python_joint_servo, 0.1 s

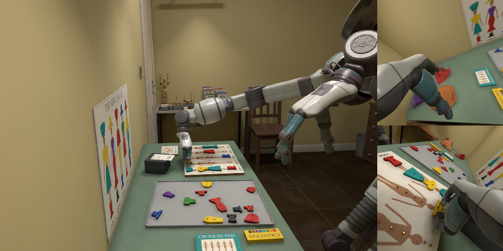R joints 91 48 -79 52 122 -77 -98, 784 -430 24, 0 3 -100, -3 100 3, 8, tips 25 38 133, 27 78 135, 9 56 79. L joints 104 94 -60 141 71 -86 66, 498 416 402, 2 1 -100, -94 -35 -3, 119, tips 22 14 152, 30 -130 154, 6 -130 154. Torso joints 460. Base. Camera 783 1053 645, -1 -96 -26, -100 1 -2
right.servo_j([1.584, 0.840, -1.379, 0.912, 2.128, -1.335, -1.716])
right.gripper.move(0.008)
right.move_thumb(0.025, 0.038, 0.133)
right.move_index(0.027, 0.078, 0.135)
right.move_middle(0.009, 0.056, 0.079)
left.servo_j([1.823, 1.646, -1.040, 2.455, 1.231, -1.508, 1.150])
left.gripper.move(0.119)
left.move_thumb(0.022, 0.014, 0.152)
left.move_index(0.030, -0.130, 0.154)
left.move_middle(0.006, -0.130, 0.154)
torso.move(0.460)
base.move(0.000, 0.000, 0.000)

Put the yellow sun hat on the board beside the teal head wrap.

right.servo_j([1.578, 0.834, -1.377, 0.902, 2.126, -1.335, -1.723])
right.gripper.move(0.000)
right.move_thumb(0.026, 0.044, 0.131)
right.move_index(0.028, 0.073, 0.133)
